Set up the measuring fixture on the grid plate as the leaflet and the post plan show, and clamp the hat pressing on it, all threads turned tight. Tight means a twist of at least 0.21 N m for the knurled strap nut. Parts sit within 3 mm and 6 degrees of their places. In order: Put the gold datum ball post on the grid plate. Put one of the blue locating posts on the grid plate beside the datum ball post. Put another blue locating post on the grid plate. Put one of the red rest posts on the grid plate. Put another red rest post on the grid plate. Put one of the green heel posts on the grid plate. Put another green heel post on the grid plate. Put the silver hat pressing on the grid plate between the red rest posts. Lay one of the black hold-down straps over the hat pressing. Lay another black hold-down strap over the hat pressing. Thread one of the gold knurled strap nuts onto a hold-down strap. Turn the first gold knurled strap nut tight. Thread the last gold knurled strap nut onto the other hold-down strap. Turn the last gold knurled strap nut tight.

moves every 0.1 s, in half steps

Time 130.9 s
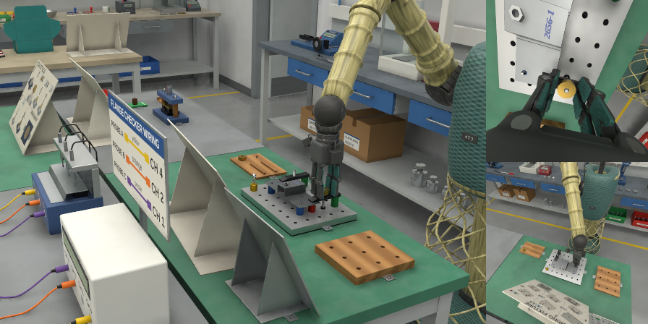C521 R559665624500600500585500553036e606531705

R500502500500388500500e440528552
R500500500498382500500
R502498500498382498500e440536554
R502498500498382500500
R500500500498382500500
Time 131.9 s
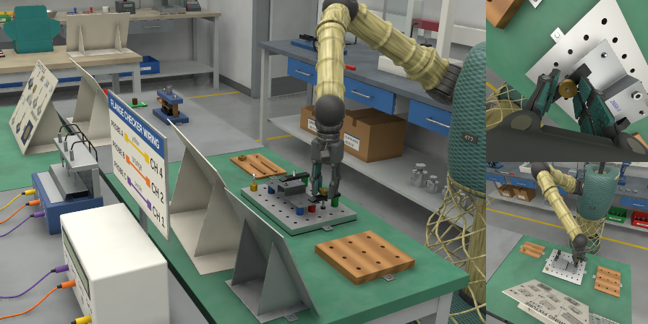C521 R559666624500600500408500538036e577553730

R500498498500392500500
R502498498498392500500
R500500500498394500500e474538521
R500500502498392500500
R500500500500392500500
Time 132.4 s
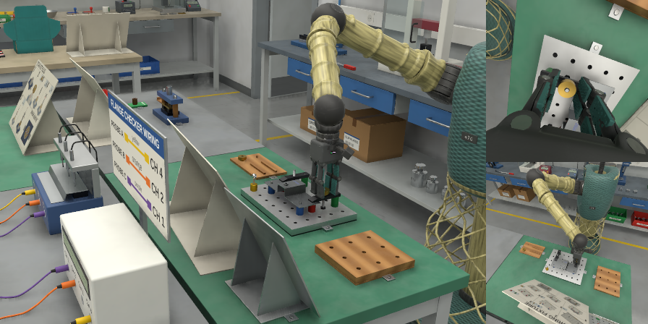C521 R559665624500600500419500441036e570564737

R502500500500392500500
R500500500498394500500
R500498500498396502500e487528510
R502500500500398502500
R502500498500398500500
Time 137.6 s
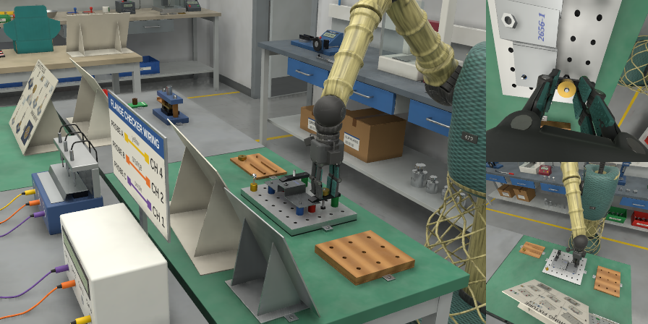C521 R559665624500600500593500536036e608531703

R502498500498450500500
R502500500498406498500
R498500502498386498500e438530554
R498500500498382500500
R502498498498382502500
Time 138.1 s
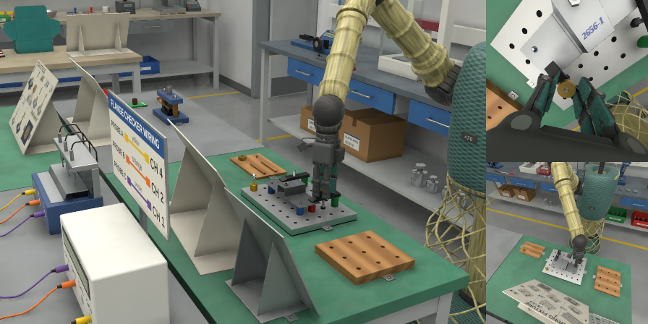C521 R559665624500600500538500593036e595536715

R502498498498382500500
R498500500498382500500e447542545
R498500500498384500500
R502498500498386500500
R502500500498388500500e460544535
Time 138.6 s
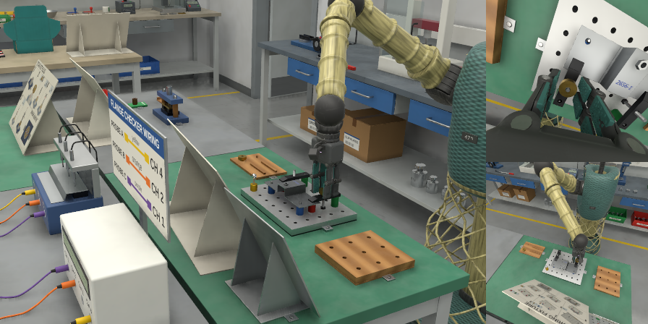C521 R559665624500600500434500575036e581548727

R500500500498388500500
R500500500500388500500
R500500500500390500500
R500500500498392500500e474538521
R500500500498394500500
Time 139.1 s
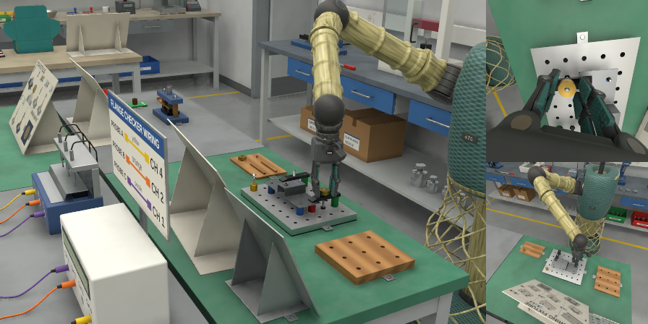C521 R559665624500600500402500480036e572560735

R502498500498394500500
R502500498498394500500
R500500500500392502500
R500500500500394502500
R502500498498396500500
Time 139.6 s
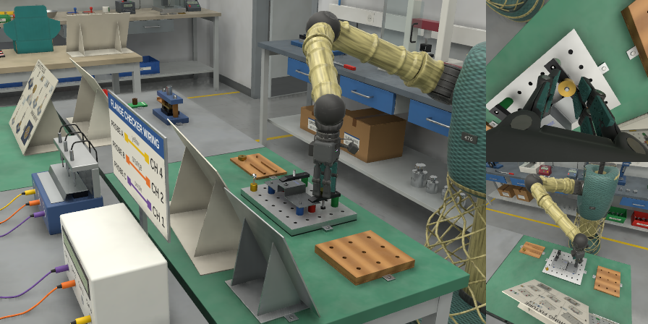C521 R559665624500600500466500406036e566571739

R500500500500398500500e487526510
R500500500500398500500
R500498500498398500500
R502500500498398500500
R500500500500398502500
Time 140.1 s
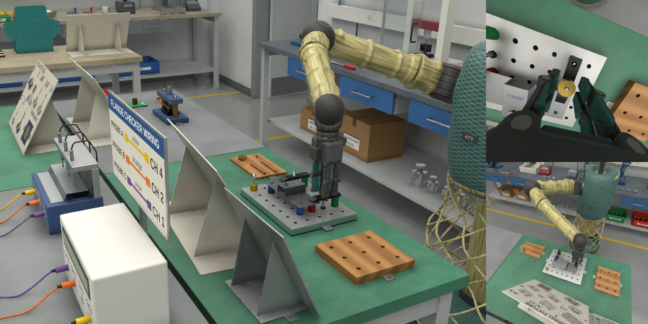C521 R559665624500600500558500419036e563579742

R500500500500414502464
R500500500500454500500
hold
hold
hold
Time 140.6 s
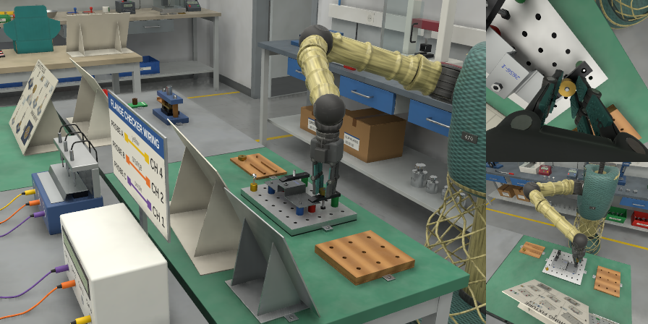C521 R559665624500600500586500448025e562582742

R500500498500500500500
hold
hold
R502500500500544500500
R502500500500590500500
R502500500500604500500
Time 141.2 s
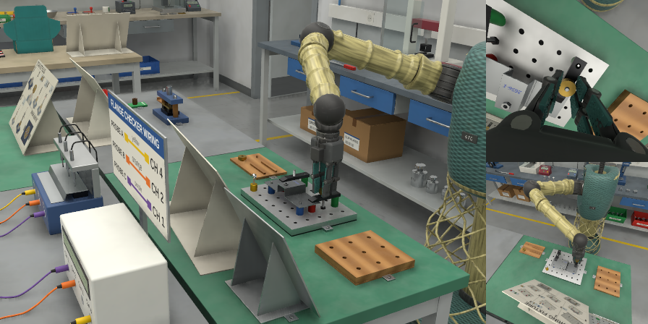C521 R559665624500600500556500417025e563579742

R502500498502604498500
R502500498502604498500
R502500498502606500500e517464488
R502500500502604500500
R502502500502604500500
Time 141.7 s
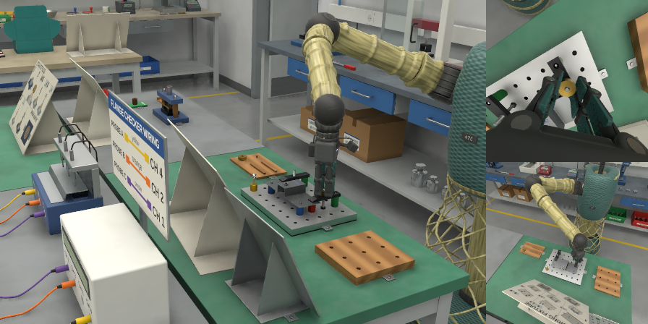C521 R559665624500600500462500408025e566571740

R502502500502606500500
R502502498502604500500
R502502498502604498500e522462481
R502502498502608498500
R502502500502610498500
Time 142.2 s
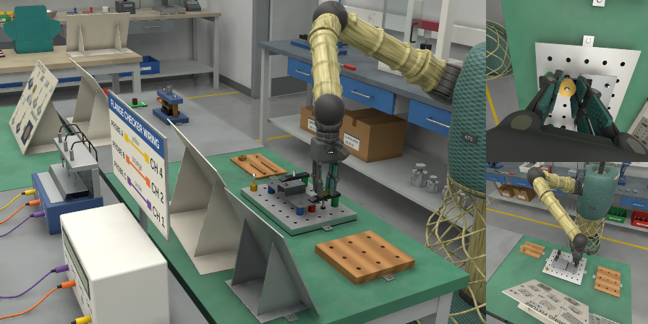C521 R559665624500600500401500483025e572561735

R502502500502610500500
R502502500502610500500
R504502500502610498500e533458470
R504502500502610498500
R504502500502610498500
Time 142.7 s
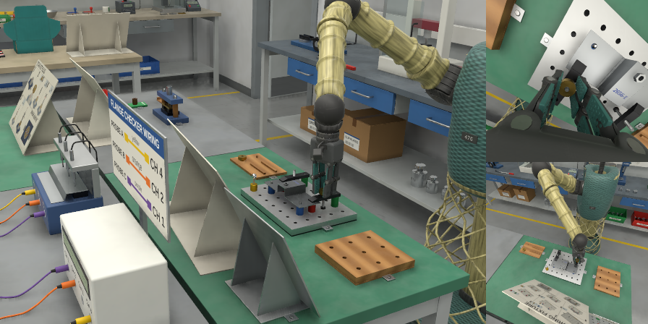C521 R559665624500600499436500577025e580549729

R504504500502610498500
R504504500504610498500e547458456
R504504500504610498500
R504504500504610500500
R504504500504610500500
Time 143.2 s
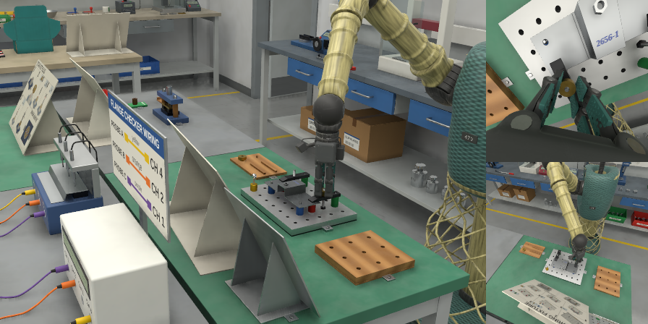C521 R559665624500600499534501594025e592539718

R504504500504610500500e560466444
R504504500504610500500
R504504500504610500500
R504504500504586500500
R502504500502540500500
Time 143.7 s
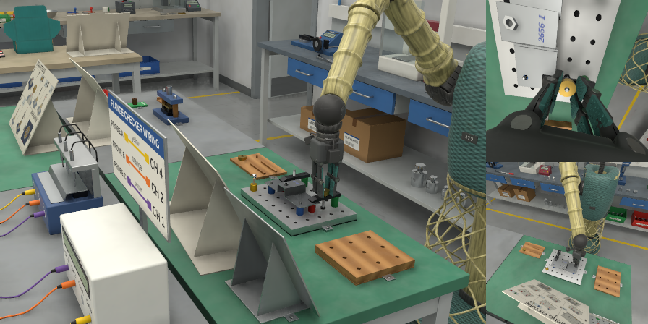C521 R559665624499600500595501531025e606531705

hold
R502504500502500498500
hold
hold
R500500500500500500500
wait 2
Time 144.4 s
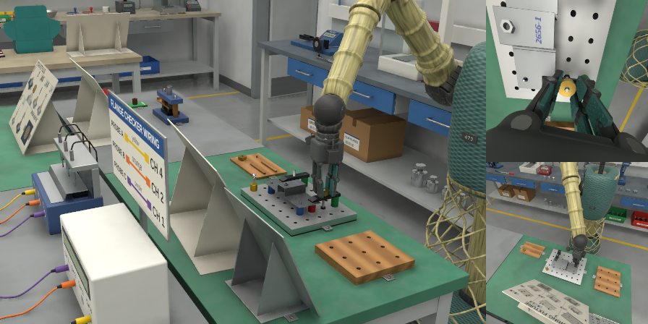C521 R559665624500600500596500530025e607531704

hold
R500500500500498500511
hold
R500500500500500500500
hold
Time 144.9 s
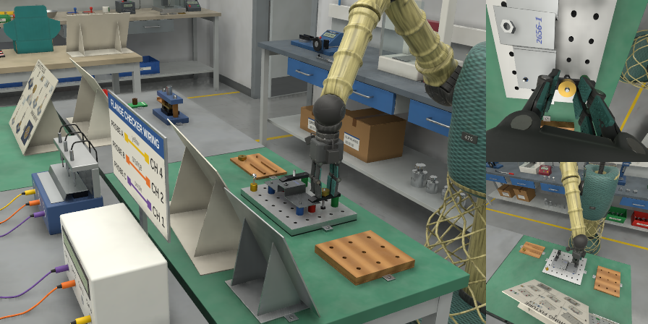C521 R559665624500600500595500530036e607531705

R502500500500480500500
R504502500500434498500
R502504500500398498500
R498502500498384500500e440530552
R502500500498382500500
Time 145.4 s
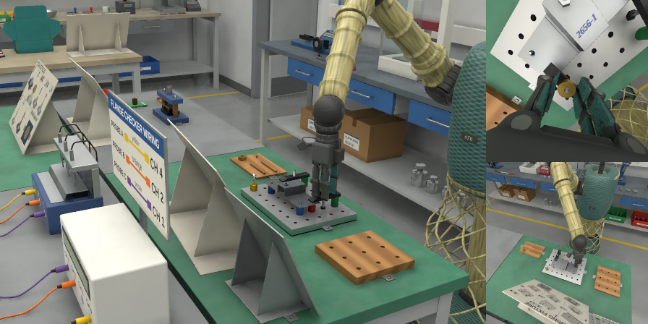C521 R559665624500600500547500588036e596536714

R504496498498384500500
R500500500498384500500e447542547
R498500500498382500500
R502500500498382500500
R500498500498386500500e456544538
